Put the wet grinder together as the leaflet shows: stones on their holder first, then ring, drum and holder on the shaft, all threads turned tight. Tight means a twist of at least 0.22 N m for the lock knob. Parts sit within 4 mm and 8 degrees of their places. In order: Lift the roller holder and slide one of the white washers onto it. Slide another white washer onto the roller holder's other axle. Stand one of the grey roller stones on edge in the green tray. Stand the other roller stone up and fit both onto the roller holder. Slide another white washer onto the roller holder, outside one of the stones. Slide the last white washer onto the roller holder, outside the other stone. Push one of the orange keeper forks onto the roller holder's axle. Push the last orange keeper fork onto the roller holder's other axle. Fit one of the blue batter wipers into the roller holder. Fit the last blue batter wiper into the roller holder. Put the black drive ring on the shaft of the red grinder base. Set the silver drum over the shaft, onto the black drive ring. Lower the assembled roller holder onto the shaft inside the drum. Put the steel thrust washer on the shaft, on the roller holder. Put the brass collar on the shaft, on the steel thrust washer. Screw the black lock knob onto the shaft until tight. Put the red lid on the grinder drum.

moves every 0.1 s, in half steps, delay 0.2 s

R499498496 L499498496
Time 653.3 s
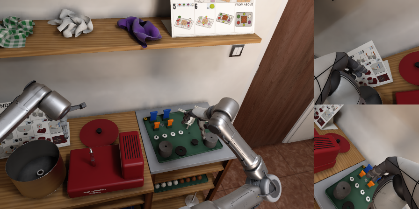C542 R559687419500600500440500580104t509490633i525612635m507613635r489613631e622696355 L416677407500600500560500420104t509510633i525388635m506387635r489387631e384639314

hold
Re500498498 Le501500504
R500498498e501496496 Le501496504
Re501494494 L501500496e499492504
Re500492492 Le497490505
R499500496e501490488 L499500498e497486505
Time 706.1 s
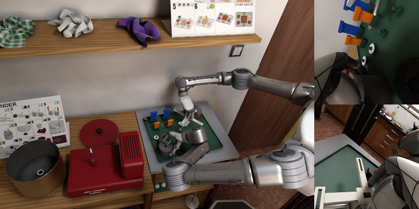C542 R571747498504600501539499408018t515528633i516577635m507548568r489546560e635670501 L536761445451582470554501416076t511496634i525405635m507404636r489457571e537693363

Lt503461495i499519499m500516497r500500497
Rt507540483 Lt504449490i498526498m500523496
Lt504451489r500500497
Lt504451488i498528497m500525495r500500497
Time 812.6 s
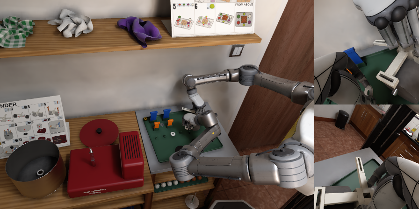C542 R588747509504600502560499420019t515528633i517577635m507548568r489546560e648670512 L572752481507598519573508432009t516464635i516426635m507451567r489454560e547705374

Rt502540482 L519502488535484470500t501476492i503523493e525550442
Rt502540482 L518506488535482470500t501476492e536554441
Rt502540482 L515510489536482472500t501476492e546560442
Rt502540483 L515514489536482474500t501476492i503522493e556562444
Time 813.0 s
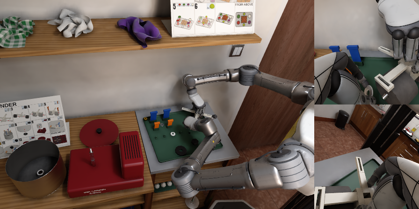C542 R588747509504600502560499420019t515528633i517577635m507548568r489546560e648670511 L576752481524586544582506444009t516464635i516426635m507451567r489454560e553716361

Rt502540482 L515518491536482474500t501476492e567564447
Rt502540482 L512518493537480476500t501476492e580566452
Rt502540482 L510520492536480478500t500477492e589564457
Rt502540482 L510518494534482482500t500477492e593558466
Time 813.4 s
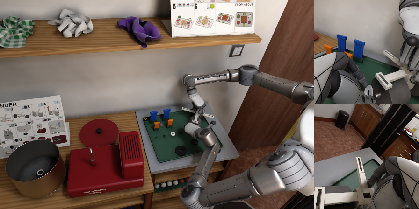C542 R588747509504600502560499420019t515528633i517577635m507548568r489546560e648671511 L579755480531566568590502457009t516464635i516426635m507451567r489454560e566729349

Rt502540482 L507516498528486487500t500477492e584546480
Rt502540482 L504512499521490491500t500476492
Rt502540482 L504506499512494495500t500477492
Rt502540483 Lt500480493i503520494
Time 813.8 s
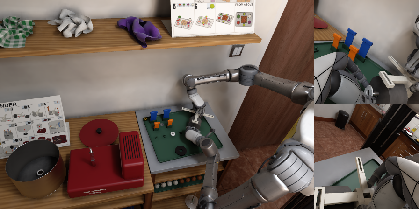C542 R588747509504600502560499420019t515528633i517577635m507548568r489546560e648671511 L580757481530548582594500466009t516464635i516426635m507451567r489454560e583739344

Rt502540482 Lt499486496i502514497
Rt502540482 Lt498488497i502512498
Rt502540482 Lt498487496i502513497
Rt502540482 Lt498487497
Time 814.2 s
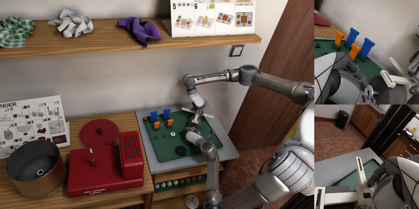C542 R588747509504600502560499420019t515528633i517577635m507548568r489546560e648671511 L580758481529547584595499467010t516465636i516426636m507451567r489454560e585739343

Rt502540482 L502498499502498500500t499487497
Rt502540482 L503498503t499487496
Rt502540482 L505498505t499486496i502512497
Rt502540482 L506498508t499486496
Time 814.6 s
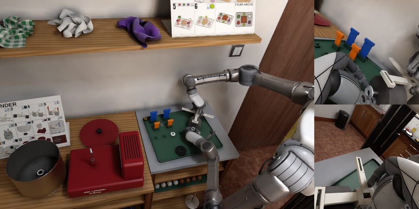C542 R588747509504600502560499420019t515528633i517577635m507548568r489546560e648671511 L580758481529546584595500468010t516465636i516427636m507451567r489454560e586740344

Rt502540482 L505498512t499486496
Rt502540482 L505498512t498486496
Rt502540482 L504498507t498486496
Rt502540482 L504498501t498486496
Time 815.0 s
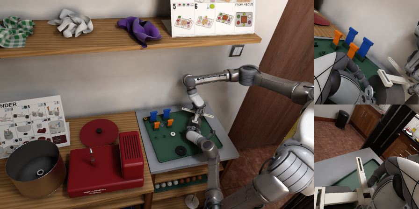C542 R588747509504600502560499420019t515528633i517577635m507548568r489546560e648671511 L581758484528546584595500468010t516465636i517426636m507451567r489454560e587740347

Rt502540482 Lt498486496
Rt502540482 Lt499485495i502514496
Rt502540482 Lt498487496i501512497
Rt502540482 Lt498486496i501514497
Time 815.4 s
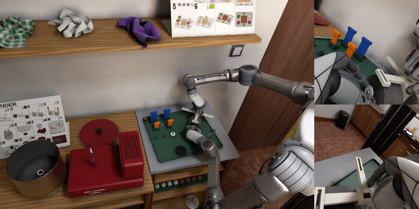C542 R588747509504600502560499420019t515528633i517577635m507548568r489546560e648671511 L581758484528546584595500468010t516465636i517426636m507451567r489454560e587740347

Rt502540482 L502496500t499487496i501512497
Rt502540482 L503496503t499487496
Rt502540482 Lt499485496i502514496
Rt502540482 L504498501500498502500t499482495i502516496
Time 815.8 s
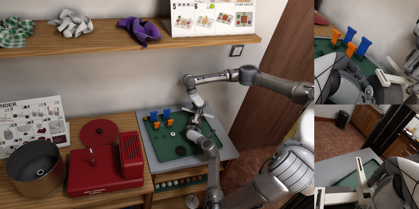C542 R588747509504600502560499420019t515528633i517577635m507548568r489546560e648671511 L581758485529546584595500468010t516465635i516427635m507451567r489454560e587740347

Rt502540482 Lt499480494i502518495
Rt502540482 Lt500478493i503520494
Rt502540482 L500498498t500476492i504522493
Rt502540482 L501498496t500475492i504523493
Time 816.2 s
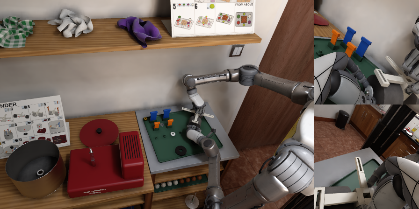C542 R588747509504600502561499420019t515528633i517577635m507548568r489546560e648671511 L582758485528547584595500469010t516465635i516427635m507451567r489454560e588741348

Rt502540482 Lt500475492i503522493
Rt502540482 L501496496t499479493i501519494
Rt502540482 Lt498485496i500513497
Rt502540482 Lt499487496i501511497
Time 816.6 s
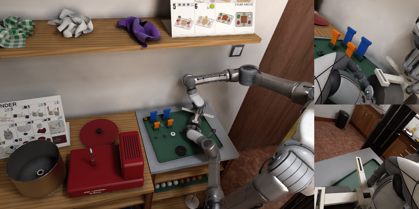C542 R588747509504600502560499420019t515528633i517577635m507548568r489546560e648671511 L582758485528547584595500469009t516465635i518427635m507451567r489454560e588741348

Rt502540482 Lt499487496i502512497
Rt502540482 Lt499487496
Rt502540482 L501498496t499487496
Rt502540482 Lt499487496
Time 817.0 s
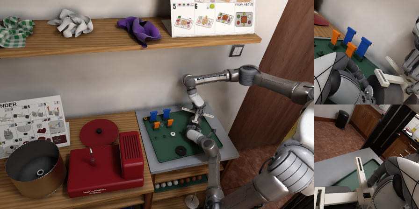C542 R588747509504600502560499420019t515528633i517577635m507548568r489546560e648671511 L582758485527547584595500469010t516465635i516426635m507451567r489454560e588741347

Rt502540482 Lt499487497
Rt502540482 Lt500494499i501506499
Rt502540482 Lt500500501i500499500
Rt502540482 Lt500500499
Rt502540482 Lt500500499i500499500
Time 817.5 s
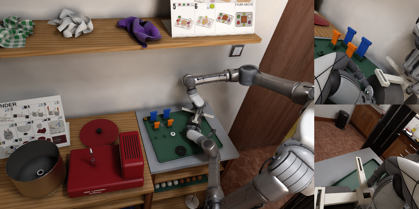C542 R588747509504600502560499420019t515528633i517577635m507548568r489546560e648671511 L581758485527546584595500469012t516467636i516425636m507451567r489454560e588741347

Rt502540482 Lt500501499i500499500
Rt502540482 Lt500502500i500499500
Rt502540482 Lt499506500i500495500m500500501r500501501
Rt502540482 Lt498510499i500492500m500501506r500502505
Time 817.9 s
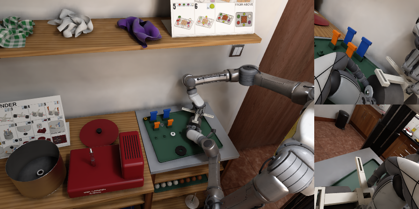C542 R588747509504600502560499420019t515528633i517577635m507548568r489546560e648671511 L581758485527547584595500469014t515468635i516423636m507451567r489454560e588741347

Rt502540482 Lt498512499i500491500m500502508r500501506
Rt502540482 Lt499508499i500495500m500502508r500501506
Rt502540482 Li500499500m500500506r500501506
Rt502540482 Li500502500m500500505r500501505
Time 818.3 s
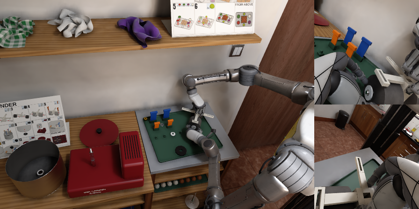C542 R588747509504600502560499420019t515528633i517577635m507548568r489546560e648671511 L581758485527547584595500469029t514479634i516415636m507453575r489455566e588741347

Rt502540482 Li500503500
Rt502540482 Li500503500
Rt502540482 Lt500499500i500503500
Rt502540482
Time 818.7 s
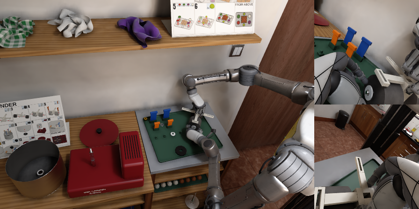C542 R588747509504600502560499420019t515528633i517577635m507548568r489546560e648671511 L581758485527546584595500469028t514480634i516418636m507453580r489456571e588741347

Rt502540482 L499498496
Rt502540482 L498498493
Rt502540482 L495500488e487494495
Rt502540482 L493500486
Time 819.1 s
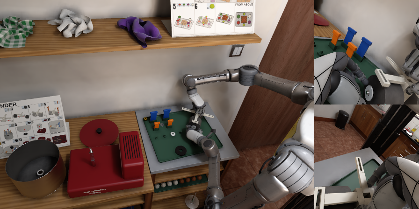C542 R588747509504600502560499420019t515528633i517577635m507548568r489546560e648671511 L581758484527547584595500469027t514479634i516419636m507453580r489456571e588741347

Rt502540482 L495498488
Rt502540482 L498498493
Rt502540482
Rt502540482 Lt500501500i500501500
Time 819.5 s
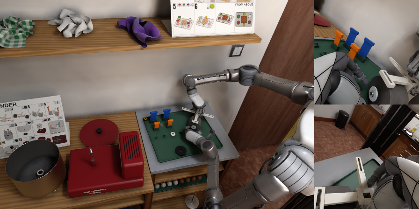C542 R588747509504600502560499420019t515528633i517577635m507548568r489546560e648671511 L580758483527547584595500469027t514479634i516419636m507453580r489456571e586740345

Rt502540483 Lt501497500i500504500
Rt502540482 Lt501494500i500508500
Rt502540482 Lt502490500i500510500
Rt502540482 Lt502489500i500506500
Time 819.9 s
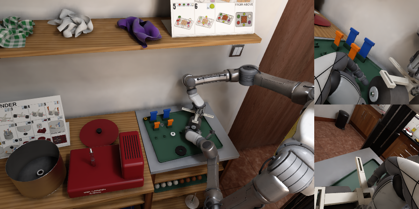C542 R588747509504600502560499420019t515528633i517577635m507548568r489546560e648671511 L580758483527547584595500469020t514476634i516425636m507453580r489456571e586740345

Rt502540482 Li500506500
Rt502540482 Lt500497500i500505500
Rt502540482 Lt500502500i500502499
Rt502540482 Lt500495499i501507498m500500499
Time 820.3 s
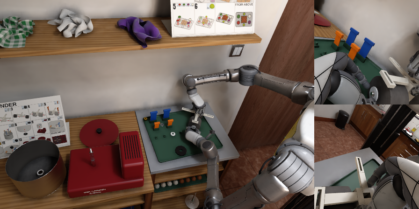C542 R588747509504600502560499420019t515528633i517577635m507548568r489546560e648671511 L580758483527547584595500469008t516467634i517432636m507453580r489456571e586740345

Rt502540482 Lt500499500i500501500m500499500
Rt502540482 Lt500498500i500501500
Rt502540482 Lt500492498i501508498m500500498r500500498
Rt502540482 Lt500500501i500499500m499500500r500500501
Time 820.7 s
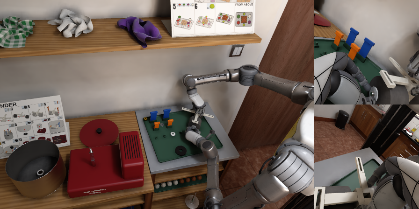C542 R588747509504600502560499420019t515528633i517577635m507548568r489546560e648671511 L580758483527546584595500469005t516465634i517434635m507453580r489456571e586740345

Rt502540482
Rt502540482 L502498499m500500502
Rt502540482 L503498503t500502500
Rt502540482 L506496510
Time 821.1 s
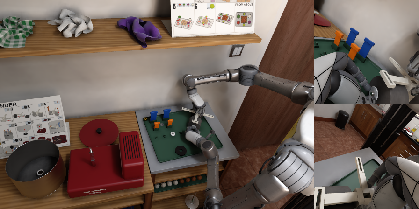C542 R588747509504600502560499420019t515528633i517577635m507548568r489546560e648671511 L580759483527546584595500469005t516465635i517434635m507453580r489456572e586740345

Rt502540482 L506496510
Rt502540482 L506498508
Rt502540483 L503498503
Rt501540482
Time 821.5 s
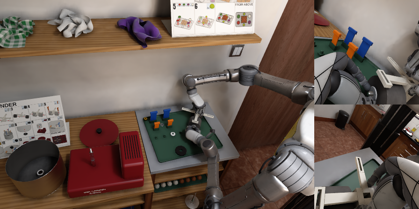C542 R588747509504600502560499420019t515528633i517577635m507548568r489546560e648671511 L581759485527546584595500469006t516466634i517434635m507453581r489456572e587740348

Rt502540482
Rt501540482 Li499499501
Rt501540482
Rt501540482 Lt500502500i499497500
Rt501540482 L500496492500502500500t499505500i499493500
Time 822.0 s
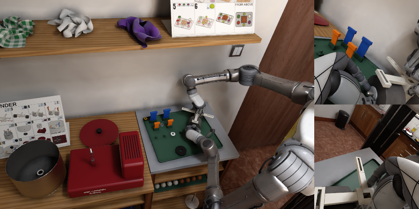C542 R588747509504600502560499420019t515528633i517577635m507548568r489546560e648671511 L580758485527546584595500469006t516466634i517434636m507453581r489456572e587740348

Rt501540482 L496492484498504501500t499508500i499488500
Rt501540482i506457480 L489488479488508505500t499510500i500488500
Rt501540482 L483488477479514509500t499508500i500493500
Rt501540483i506457481 L476488481470520513500
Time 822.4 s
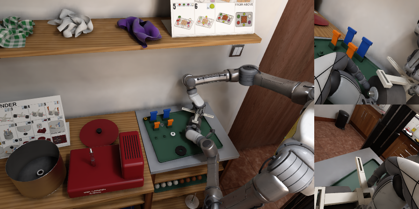C542 R588747509504600502560499420019t515528633i517577635m507548568r489546560e648671511 L580758484529548583594500467016t515472634i516425636m507453581r489456572e582738346

R503484497t502540483 L472488489463524517500e371414529
R503480497t502540482 L467488494457528522500
R503474495t501540482 L464488495457530524500
R504468484500506500500t501540482 L464488497458532528500
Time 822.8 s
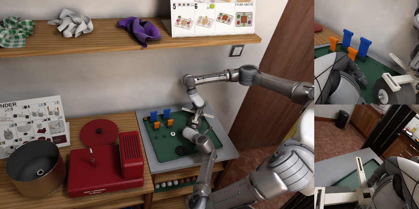C542 R588747509504600502560499420019t515528633i517577635m507548568r489546560e649670512 L573757480533572561587501451025t514478634i516420636m507453581r489456572e558722350

R506464477500516500500t501540483 L461488498457534530500e417388566
R506468475500532500500t501540483 L461490498459532533500e433390570
R505474479498546500500t501540482 L463490499460532537500
R503480486498554500500t501540483 L465492501463532540500
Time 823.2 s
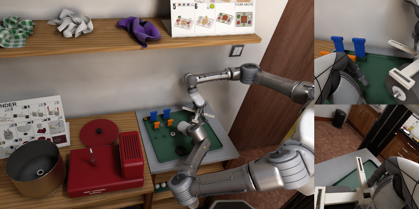C542 R588743506504600502554500416019t515528633i517577635m507548568r489546560e653668515 L566757479528590533575501434025t514478634i516420636m507453581r489456572e541701362

R502484492500558500500t501540483 L465494501465532541500
R501486494500560502500t501540482e546502522 L467498500468532543500
R501486494498562501500t501540482e552502522 L469500498470532544500
R503486495498562501500t501540483e552498522 L476504498474532545500
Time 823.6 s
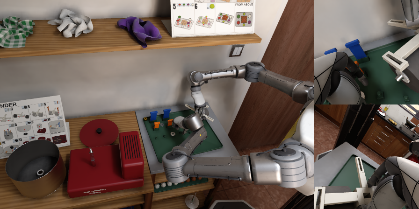C542 R588742503505600501511500401019t515528633i517577635m507548568r489546560e663669520 L555757478499600501554501416025t514478634i516420636m507453581r489456572e536685375

R501486496500560502500t501540483e553494520 L480508499478532546500
R500486498500560502500t501540483e551496517 L486510497484526539500
R500486498500558502500t501540482e550496515 L493508496489518528500
R501486496500556502500t501540483e546490514 L497504497494510515500
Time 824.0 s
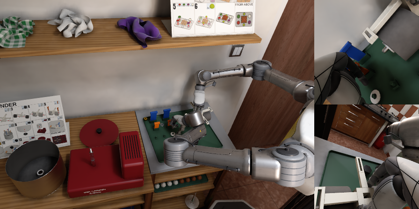C542 R588741503505600499472500404019t515528633i517577635m507548568r489546560e675668524 L550758477469594489535500406025t514478634i516420636m507453581r489456572e537680384

R499486496500556502500t501540482e538488512
R499486498500552502500t501540483e537486509
R500486500500550502500t501540483e531486508
R500488500501548502500t501540483e525488506
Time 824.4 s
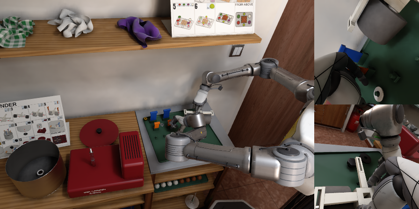C542 R588741503504600497433500426019t515528633i517577635m507548568r489546560e685665527 L548759477460591487529500404025t514478634i516420636m507453581r489456572e538679386

R499488498501544502500t501540482e524494504
R499486498500540502500t501540482e518496503
R500486498500540502500t501540483e514500502
R500488498501538502500t501540483e515512500
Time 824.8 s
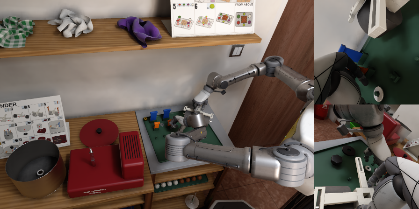C542 R588741503503600496414500449019t515528633i517577635m507548568r489546560e691663528 L548759477460591487530500404025t514478634i516420636m507453581r489456572e538679385

R500490498501536502500t501540482e513522497
R499488498501538502500t501540482e514530495
R499488498501540502500t501540483e515542491
R500488498501544502500t501540482e513548489
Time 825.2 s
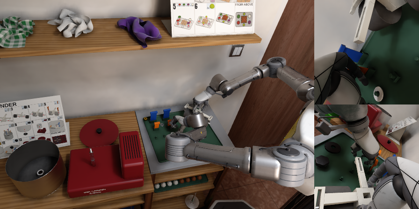C542 R588741504501600495403500474019t515528633i517577635m507548568r489546560e696668527 L548759477460591487530500404025t514478634i516420636m507453581r489456572e538679385

R500488498500548500500t501540482e507548487
R499490498500550500500t501540482e500548485
R498490500502552500500t501540482e492548483
R498490500502556500500t501540483e486546484
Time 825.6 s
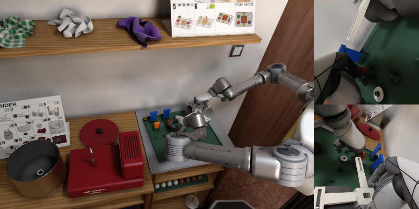C542 R587741504500600495401500513019t515528633i517577635m507548568r489546560e699678525 L548759477460591487530500404025t514478634i516420636m507453581r489456572e538679385

R498490500502558500500t501540483e478544482
R498490500502558500500t501540482e470540482
R498490501502558499500t501540482e462538480
R497494503502558499500t501540483e456538478
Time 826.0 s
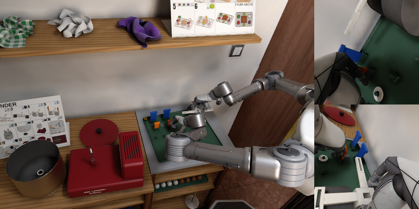C542 R587741505498600495412500548019t515528633i517577635m507548568r489546560e696688521 L548759477460591487530500404025t514478634i516420636m507453581r489456572e538679385

R497494505502556499500t501540483
R496500507502542499500t500540483e461524482
R498506508502528499500t500540482e472518487
R499510504502516499500t500540482e484514490
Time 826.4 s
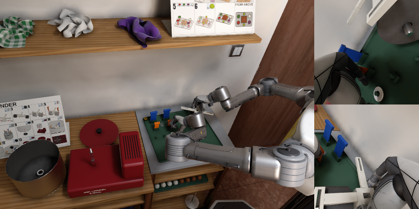C542 R586742507496600496439500579019t515528633i517577635m507548568r489546560e689696516 L548759477460591487530500404025t514478634i516420636m507453581r489456572e538679386

R500510500t500540482e491508494
R500504498t500540483e495502497
R503498497t500540483e496500499
Rt500540482e498498501
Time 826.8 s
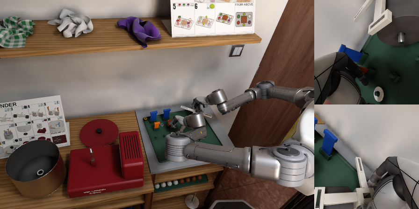C542 R586747509496600498447500585019t515528633i517577635m507548568r489546560e687699514 L548759477460591487530500404025t514478634i516420636m507453581r489456572e538679385

Rt500540482
R500492498t500540482
Rt500540482
Rt500540482
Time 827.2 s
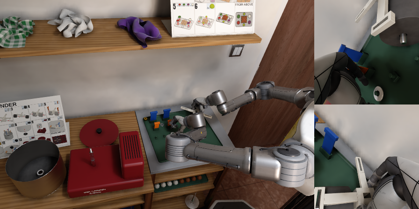C542 R586747508496600498447500585019t515528633i517577635m507548568r489546560e687699515 L548759477460591487530500404025t514478634i516420636m507453581r489456572e538679385

Rt500540482
Rt500540482
Rt500540482
Rt500540482
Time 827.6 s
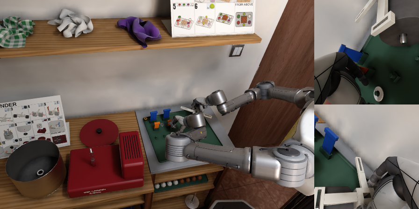C542 R586747509497600498447500585019t515528633i517577635m507548568r489546560e687699515 L548759477460591487530500404025t514478634i516420636m507453581r489456572e538679386

Rt500540482
Rt500540482
Rt500540482
Rt500540482 L503498497
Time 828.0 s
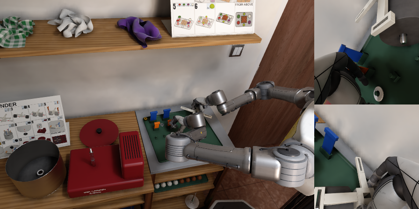C542 R586747509497600498447500585019t515528633i517577635m507548568r489546560e687699515 L548759477460591487530500404025t514478634i516420636m507453581r489456572e538679386

Rt500540482 L503502497
Rt500540482 L503510497
Rt500540482 L504518499
Rt500540482 L506522500e510514509
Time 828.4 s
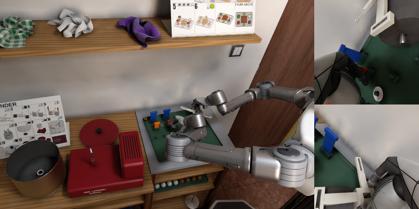C542 R586747509497600498447500585019t515528633i517577635m507548568r489546560e687699515 L548761477460591487530500405025t514478634i516420636m507453581r489456572e538680386

Rt500540482 L504518499e508510508
Rt500540482 L502512499
Rt500540482 L503506497
Rt500540482
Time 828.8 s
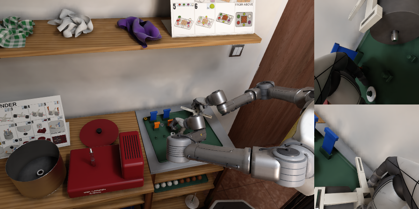C542 R586747509497600498447500585019t515528633i517577635m507548568r489546560e687699515 L549765478460591487530500404025t514478634i516420636m507453581r489456572e540683386

Rt500540482i506456480
Rt500540482 Lt500497500i500503500
Rt500540482 Lt501494500i500506500
Rt500540482 Lt501494500i500507500
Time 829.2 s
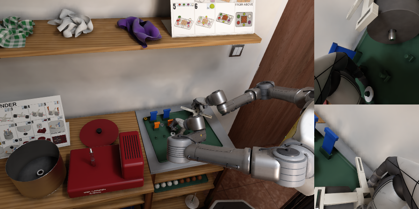C542 R586747509497600498447500585018t515528633i518577635m507548568r489546560e687699515 L549765477460591487530500404025t514478634i516420636m507453581r489456572e540683386

R500492498t500540482 Lt501495500i501507500
Rt500540482 Lt501496500i501508500
Rt500540482 Lt501496500i501508499
Rt500540482 Lt501496500i501509499
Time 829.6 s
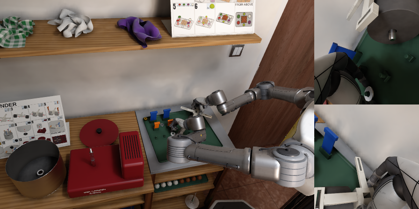C542 R586747509497600498447500585018t515528633i518577635m507548568r489546560e687699514 L549765478460591487530500404015t515471634i516425636m507453580r489456572e540683386

Rt500540482 Lt500497499i501507498r500500499
Rt500540482 Lt501489497i502514496m500500497r500500497
Rt500540482 Lt502482494i503521493
Rt500540482 Lt501485496i502515496m500500496r500500497
